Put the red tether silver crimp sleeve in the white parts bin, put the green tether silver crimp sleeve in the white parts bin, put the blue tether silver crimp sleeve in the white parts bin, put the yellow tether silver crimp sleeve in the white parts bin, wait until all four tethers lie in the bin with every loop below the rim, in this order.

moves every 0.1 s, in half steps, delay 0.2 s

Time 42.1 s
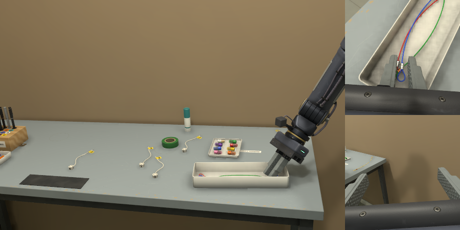C521 R705604474466507594594495535110e728529387 L560653513439577479468500595016e622538500

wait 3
L500500500
hold
hold
L500498498
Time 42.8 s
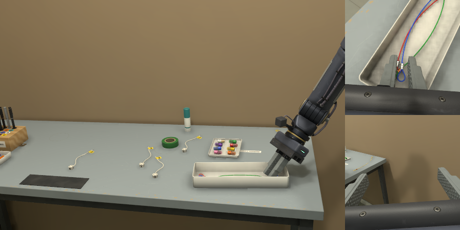C521 R705604474466507594594495535110e728529387 L560653513440577480468500595016e622538500

hold
L500494498
L502474500500500502500
L505450503499502504536
L511432519499510504500
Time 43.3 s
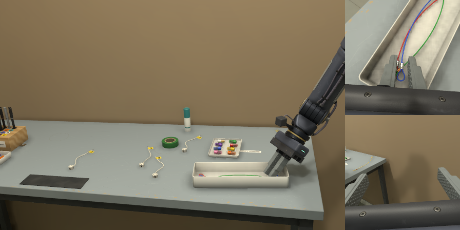C521 R705604474466507594594495535110e728529387 L560651513439577479468500595016e621537499

L516428538499520506500
L521448560499530506500
L525470573499536506500
L528484581499540506500
